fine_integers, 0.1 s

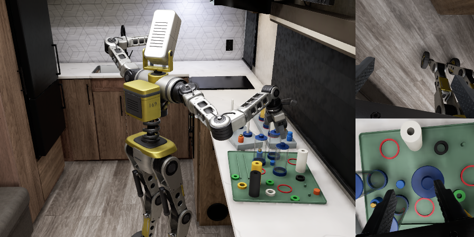R 274 -575 200, 26 -19 -95, -61 -79 -1, 54. L 359 395 296, 0 0 -100, 0 -100 0, 110. Base. Camera -1020 -1314 862, 62 69 -38, 74 -67 -1
27416,-57465,20043,28496,-9735,4701,5380,35875,39535,29577,-31415,-5,-16,11000,0,0,0

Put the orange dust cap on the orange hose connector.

26493,-62789,19928,28118,-9852,5134,5380,35882,39539,29544,-31412,-7,-7,11000,-2,4,0
